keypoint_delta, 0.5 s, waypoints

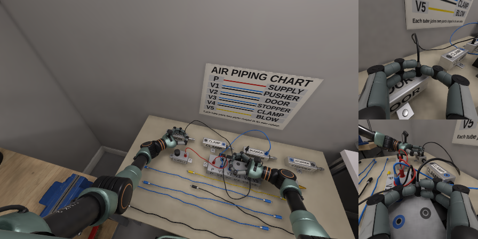R 252 714 361, -84 20 50, 51 0 86, 7, tips 0 -13 128, 12 11 129, -12 11 130. L 35 713 525, 79 20 58, 59 1 -80, 6, tips 0 13 128, 12 -10 129, -12 -11 130. Base. Camera 770, 0 75 66, 100 0 0

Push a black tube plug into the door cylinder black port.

R501505498493500486510501514t500493501i500509501m500512501 L498505497509502486488503513t500508501i500491501m500489499 B500500500
